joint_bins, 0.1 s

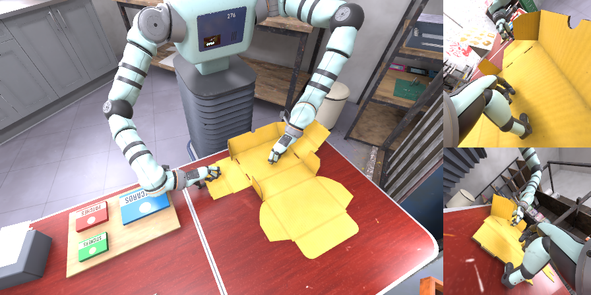R joints 33 48 -29 71 147 -77 -75, 491 -223 17, 7 51 -86, 10 85 52, 32, tips 13 8 92, 13 67 92, 5 37 62. L joints 99 35 -126 88 24 -1 74, 499 38 1, 0 0 -100, -35 93 0, 29, tips 12 -11 91, 13 -67 91, 5 -37 62. Torso joints 186. Base. Camera 875 -333 636, -62 24 -75, 41 91 -5

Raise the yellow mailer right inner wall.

126 121 138 122 135 116 128 52 128 129 128 128 128 128 128 128 128 128 128 128 128 128 128 128 107 128 128 128 128 128 128 128 128 128 128 128 128 128
